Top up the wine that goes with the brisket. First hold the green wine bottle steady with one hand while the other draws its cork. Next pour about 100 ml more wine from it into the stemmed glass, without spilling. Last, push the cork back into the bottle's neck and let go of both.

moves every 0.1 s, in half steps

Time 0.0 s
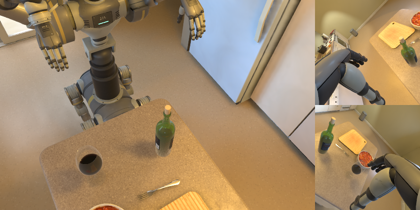C554 R425657410500600500549500413081t513490603i518589604m503590605r489590602l476588586e339625455 L530649439500600500451500587081t513510603i518411604m503411605r489410602l476412586e555643520

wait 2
Ri501500500r500491501l500498501
Rm501500500r500464495l502480506
Ri502500500m502500500r502446473l505455497
Rr502456456l506448473
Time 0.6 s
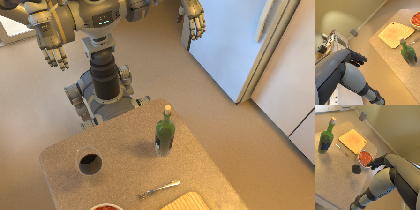C554 R425657410500600500549500413081t513490603i519589604m504590605r489555597l478567591e339625455 L530649439500600500451500587081t513510603i518411604m503411605r489410602l476412586e555643520

Rr502478462l504466460
hold
Rr500500495l500500487
Rr500500498l501500498
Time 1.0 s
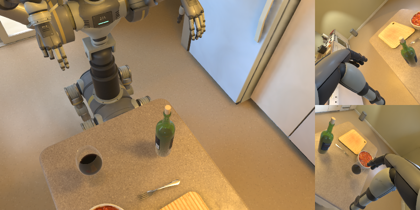C554 R425657410500600500549500413081t513489603i520589604m505590605r491533559l482533553e339625455 L530649439500600500451500587081t513510603i518411604m503411605r489410602l476412586e555643520

Rr500501496l500500498
R498500498500502498500r500500498
R493498491500504494500r500500498
R489498487501506490500r500500499e486514505
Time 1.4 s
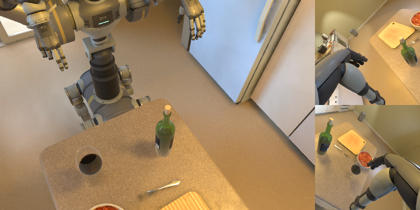C554 R425657409502600500548499412081t513489603i520589604m505590605r491533556l482533551e338626455 L530649440500600500451500587081t513510603i518411604m503411605r489410602l476412586e555643520

R485498481501508486500e481516509
R482498478503508482500e477522506
R478498474504510478500e473530506
R474502470504512474500e471536506
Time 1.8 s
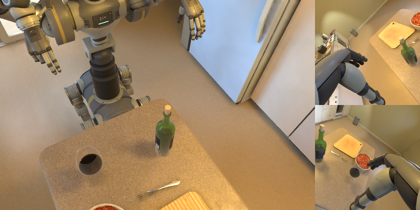C554 R421656404518598502541494409081t513489603i520589604m505590605r491533556l482533550e333631456 L530649440500600500451500587081t513510603i518411604m503411605r489410602l476412586e555643520

R473504464504514472500e470542504
R473504462504514470500e468546501
R473508462507514466500e468552499
R475512460507512464500e470556496
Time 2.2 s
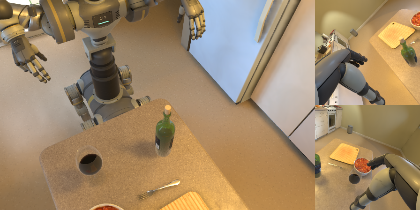C554 R415657396541591503529490405081t513489603i520589604m505590605r491533556l482533550e327641457 L530648440500600500451500587081t513510603i518411604m503411605r489410602l476412586e555642520

R479516456509512463500e475562490
R487520457509510463500e479564486
R495526457509508463500e483566483
R503526458511508461500e488566477
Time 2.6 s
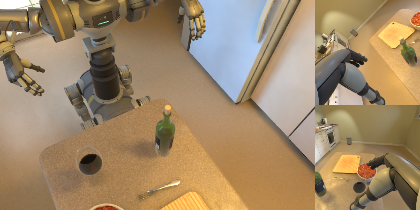C554 R414661386565576505520490402081t513489603i520589604m505590605r491533556l482533550e322655454 L530649439500600500451500587081t513510603i518411604m503411605r489410602l476412586e555643520

R513528461511506461500e496566470
R525530464511502465500e501564466
R537532467513498467500e509556461
R547530470513498469500e516554455
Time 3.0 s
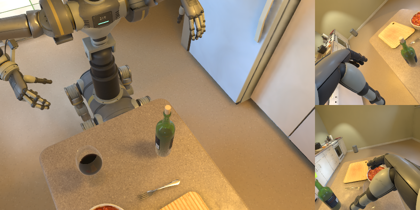C554 R421667379583555511517494402081t513489603i520589604m505590605r491533556l482533550e322669446 L530649439500600500451500587081t513510603i518411604m503411605r489410602l476412586e555643520

R556528476510496471500e520546453
R566526481510494473500
R571526488510492477500
R573522494508490481500e534528451
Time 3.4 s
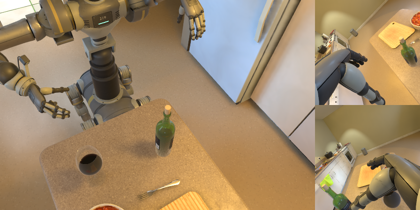C554 R436672375591537519521498402081t513489603i520589604m505590605r491533556l482533550e328678435 L530649439500600500451500587081t513510603i518411604m503411605r489410602l476412586e555643520

R574518498507490483500e536512453
R574514504505490486500e536500457
R574514508505490488500e537498459
R567514509505490492500e539496461
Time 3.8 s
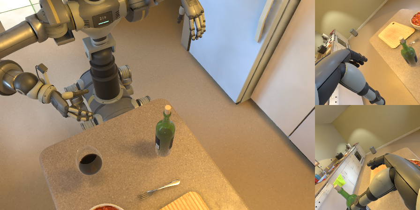C554 R452675377592526528529500404081t513489603i520589604m505590605r491533556l482533550e336679426 L530649439500600500451500587081t513510603i518411604m503411605r489410602l476412586e555642520

R561510511502492494500e535490467
R555510512500492496500e532486470
R549508514500492496500e528486476
R543508513500492498500e528486478
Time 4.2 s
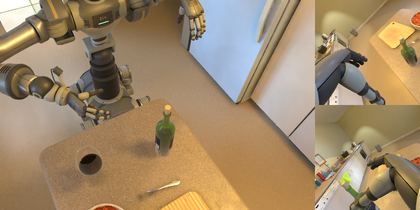C554 R463676379591523533535499406081t513489603i520589604m505590605r491533556l482533550e343677419 L530649439500600500451500587081t513510603i518411604m503411605r489410602l476412586e555643520

R535506511500494498500e521484484
R527506508500496500500e517486487
R521504508500496500500e517486489
R516504505
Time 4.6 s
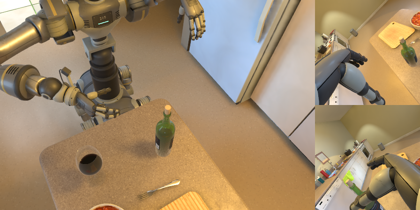C554 R469678382590523537538499407081t513489603i520589604m505590605r491533556l482533550e347674416 L530649439500600500451500587081t513510603i518411604m503411605r489410602l476412586e555642520

R510502503
hold
hold
Ri500498501 L500502500
R502502498t500503501i500494501m500496500 L502516496496498506500
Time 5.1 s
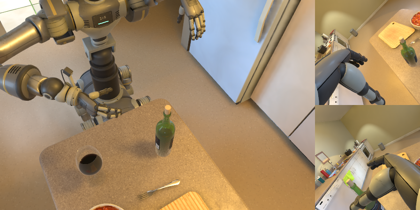C554 R470678382590523537538499407081t513489603i520589604m505590605r491533556l482533550e348673415 L530649439500600500451500587081t513510603i518411604m503411605r489410602l476412586e555643520

R506506496500500498500t500507501i500490501m500493500 L503534492489496511500
R512508495500500496500t500510501i500489500m500490500 L505554488483494517500
R515508493502500496500t500511501i500489500m500489500 L507566485478492520500
R515508493502500496500t500511500i500490500m500489500 L508574481476492524500
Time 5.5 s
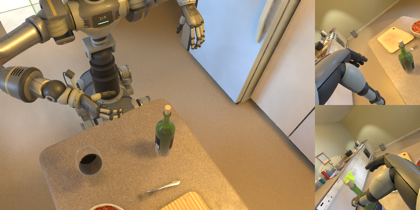C554 R471679381591521537538499407069t513498605i520577605m505581605r491533556l482533550e350674414 L530657437491599490448503585081t513510603i518411604m503411605r489410602l476412586e559651524

R515510491502500494500t500511500i500495500m500489500 L508578481476490526500
R517514489502500494500t500503500i500496500m500495500 L508582481476490526500
R519514489502500494500t500503500m500496500 L506584480474490526500e513554541
R521514488503500492500t500504500i500497500 L506584480474492526500e509552541
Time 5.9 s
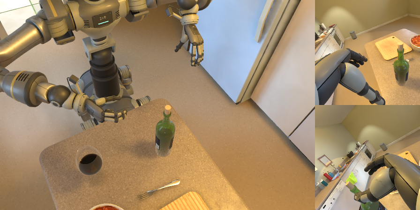C554 R476681379591516537538499407050t513507605i520569605m505570605r491533556l482533550e354675412 L531677431472591469440508579081t513510603i518411604m503411605r489410602l476412586e563664532

R523514488505500492500t501522497i499490499m500490498r500501498l500500498 L506584480474492526500e505548535
R525516486505502492500t500501500i501500500m500499500r500501500l501500500e525526486 L508584481474490526500
R527518486505502492500t500497500i500502500e527540486 L508584481474490526500
R527518488505502492500r500500501e527550488 L506584478474490526500
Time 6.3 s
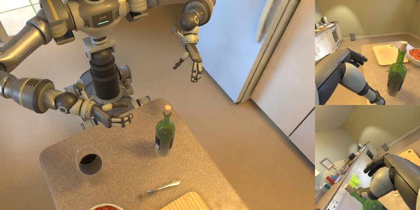C554 R481685376592510537537500407040t513514605i520566605m505567605r492534555l482533550e359681409 L532694427458576450433511573081t513510603i518411604m503410605r489410602l476412586e564674539

R527518488503500492500i500502500e527550490 L504584478474490526500
R527516490503500492500e527550492 L504582478474490526500
R527516494503502492500e527548494 L504582478474490526500
R526516498502502494500e526544498 L504582478474490526500
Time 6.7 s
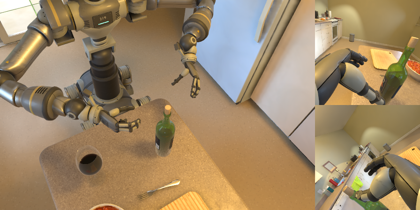C554 R487688374593504537537500407045t513510605i520568605m505568605r492534556l483533550e365691407 L533712421449556434426510566081t513510603i518411604m503410605r489410602l476412586e564685540

R524514502502500496500e524542500 L502582476474490526500
R522512504 L500580476474492526500
R520512506500500498500 L500582476474490526500
R516508505 L498576474474490526500
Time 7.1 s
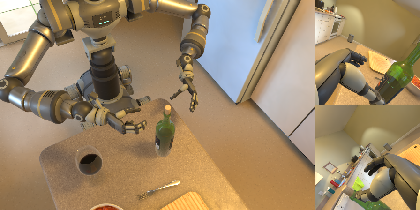C554 R491691375593502537537500407045t513510605i520568605m505568605r492534556l483533550e370699407 L533726417445535424421508560081t513510603i518411604m503410605r489410602l476412586e560705537

R513508507502500498500 L494572473476492524500e440634493
R512504505 L488560471478492522500e420640492
R512508503 L484550469478490522500e405634486
R508504503 L486534471482492519500e411606483
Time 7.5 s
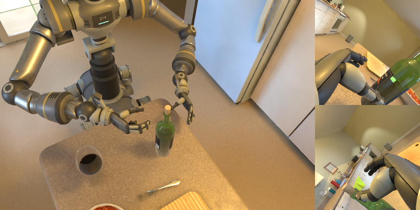C554 R495692376593501537537500407045t513510605i520568605m505568605r492534556l483533550e372703407 L530740409446508416416502554081t513510603i518411604m503410605r489410602l476412586e544733535

R506504504500500498500 L488524477489494513500
R504502502 L493512485494496506500
hold
R500500500
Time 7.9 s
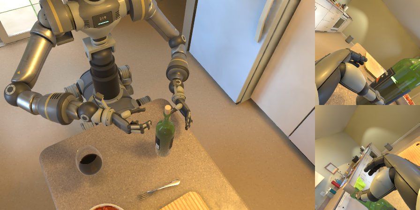C554 R496693376593500537537500407045t513510605i520568605m505568605r492534556l483533550e373705408 L529743406449500414414500551081t513510603i518411604m503410605r489410602l476412586e535743533

hold
L498500500
R506500502 L489500485
R513500507 L479500466e483512467
